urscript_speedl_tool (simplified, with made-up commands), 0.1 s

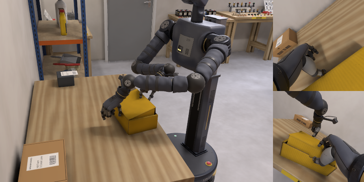R 74 659 1249, -29 88 -37, -82 -43 -38, 27, tips 15 19 124, 15 77 125, 6 43 70, -10 40 62, -22 40 56. L -104 711 1125, 8 99 11, 95 -11 29, 45, tips 16 -6 124, 15 -88 125, 6 -44 74, -10 -40 66, -22 -39 60. Base. Camera 778, 2 45 90, 100 -4 0

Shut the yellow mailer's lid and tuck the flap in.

right: speedl(in_tool([-0.005, -0.047, 0.041, 0.63, 0.00, 0.14]), a=5)
right: rq_move(168)
right: set_thumb([0.000, -0.017, 0.000])
right: set_index([0.001, 0.018, -0.001])
right: set_middle([0.000, 0.000, 0.000])
right: set_ring([0.000, 0.000, 0.000])
right: set_little([0.000, 0.000, 0.000])
left: speedl(in_tool([0.000, 0.000, 0.000, 0.00, 0.00, 0.00]), a=5)
left: rq_move(129)
left: set_thumb([0.012, -0.004, 0.004])
left: set_index([0.000, 0.000, 0.000])
left: set_middle([0.000, 0.000, 0.000])
left: set_ring([0.000, 0.000, 0.000])
left: set_little([0.000, 0.000, 0.000])
set_base([0.000, 0.000, 0.00])
